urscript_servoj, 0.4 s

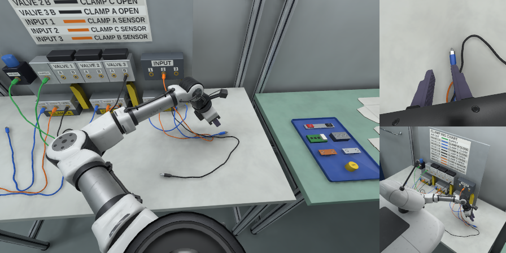R joints -50 83 88 111 -90 -64 12, 742 -149 79, 16 -48 -86, -94 -33 0, 29. Torso joints 661. Base. Head -4 48. Camera 249 -6 601, 67 -5 -74, -7 -100 0
servoj([-0.8774, 1.4557, 1.5415, 1.9332, -1.5792, -1.1177, 0.2073])
rq_move(189)
set_torso([0.661])
set_base([0.000, 0.000, 0.0000])
set_head([-0.0699, 0.8378])

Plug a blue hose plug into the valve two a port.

servoj([-0.8154, 1.4211, 1.5893, 1.9067, -1.5766, -1.0960, 0.3036])
